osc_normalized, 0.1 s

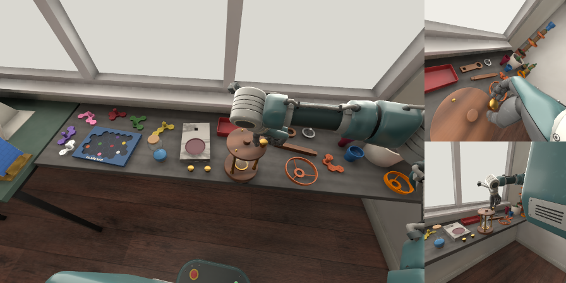R 500 -88 201, 3 3 -100, 53 -85 -1, 29, tips 15 25 125, 24 69 125, 6 69 125, -10 40 66, -21 39 60. Base. Camera 127 11 665, 59 11 -80, 18 -98 0

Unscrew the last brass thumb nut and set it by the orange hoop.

[-0.003, -0.003, 0.003, -0.004, 0.004, -0.023, 0.38, 0.000, 0.000, 0.000, 0.000, 0.000, 0.000, 0.000, 0.000, 0.000, 0.000, 0.000, 0.000, 0.000, 0.000, 0.000, 0.000, 0.000, 0.000]
